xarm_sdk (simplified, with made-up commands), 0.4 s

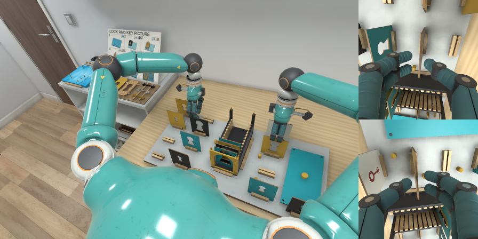R 500 -154 149, -11 -1 -99, -99 0 11, 18, tips 0 -18 145, 12 17 146, -12 17 146. L 498 177 159, -11 -1 -99, 99 0 -11, 17, tips 0 18 146, 12 -17 147, -12 -17 147. Base. Camera -70 -161 798, 56 43 -71, 47 -87 -16
right.set_servo_cartesian([499.8, -153.6, 149.1, 174.0, -0.3, -89.8])
right.set_gripper_position(122)
right.move_thumb(0.0, -18.3, 145.1)
right.move_index(11.5, 16.9, 146.3)
right.move_middle(-11.5, 16.9, 146.2)
left.set_servo_cartesian([497.5, 177.2, 158.5, -173.8, 0.7, 90.3])
left.set_gripper_position(118)
left.move_thumb(0.0, 17.5, 145.5)
left.move_index(11.5, -17.3, 146.6)
left.move_middle(-11.5, -16.9, 146.5)
base.move(0.0, 0.0, 0.0)

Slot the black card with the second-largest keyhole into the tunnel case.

right.set_servo_cartesian([499.8, -154.0, 149.4, 174.0, -0.3, -89.8])
right.set_gripper_position(121)
right.move_thumb(0.0, -19.0, 145.0)
right.move_index(11.5, 17.2, 146.3)
right.move_middle(-11.5, 17.1, 146.2)
left.set_servo_cartesian([498.8, 179.8, 149.2, -174.0, 0.5, 90.3])
left.set_gripper_position(119)
left.move_thumb(0.0, 17.2, 145.3)
left.move_index(11.5, -18.0, 146.4)
left.move_middle(-11.5, -16.7, 146.6)
base.move(-0.1, -0.1, 0.0)
